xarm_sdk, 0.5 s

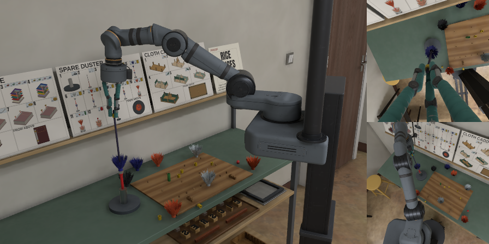R 695 147 434, 9 4 -100, 8 -100 -4, 14. Base. Camera -136 1270 888, 40 -85 -35, -91 -41 -4
arm.set_servo_cartesian([695.4, 147.1, 434.3, -177.9, -5.2, 4.6])
arm.set_gripper_position(94)
base.move(0.0, 0.0, 0.0)

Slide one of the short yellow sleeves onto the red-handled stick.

arm.set_servo_cartesian([695.7, 145.0, 376.1, -160.2, -1.3, -0.4])
arm.set_gripper_position(83)
base.move(0.1, 0.0, 0.0)
